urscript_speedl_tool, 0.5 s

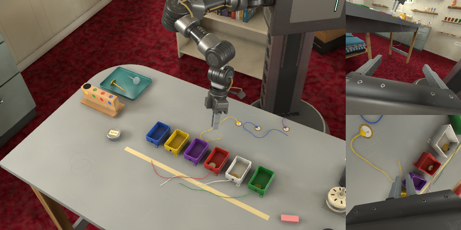R 64 1141 990, -14 93 -35, 23 -31 -92, 13. L 674 1317 1088, -99 13 7, 7 3 100, 110. Camera 2062, -6 73 68, 100 8 0

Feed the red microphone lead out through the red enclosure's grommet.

speedl(in_tool([-0.001, -0.001, 0.076, 0.49, 0.32, 0.02]), a=5) # right
rq_move(225) # right
speedl(in_tool([0.000, 0.000, 0.000, 0.00, 0.00, 0.00]), a=5) # left
rq_move(0) # left
